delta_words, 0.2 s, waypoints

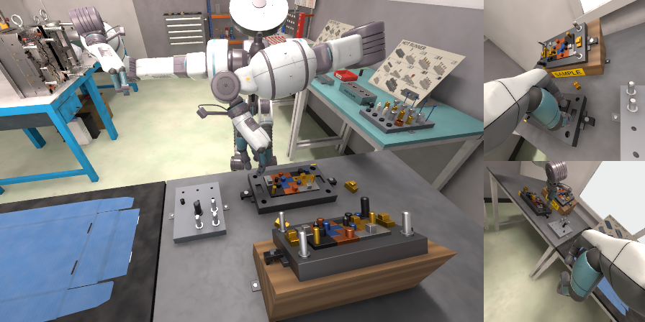R -447 326 791, 0 100 -1, 57 0 -82, 10, tips 24 37 133, 26 80 136, 9 54 93. L 33 451 505, 3 100 -4, -77 5 64, 9, tips 21 -37 153, 23 -79 155, 8 -54 93. Base. Camera 573, -1 64 77, 100 1 0

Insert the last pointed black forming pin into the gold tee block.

R down 1 tipaway 0t500500500i500499500m500500499 L left 51 up 2 near 13 cw 2 close 1t500500500i500500500m500500500 B500500500
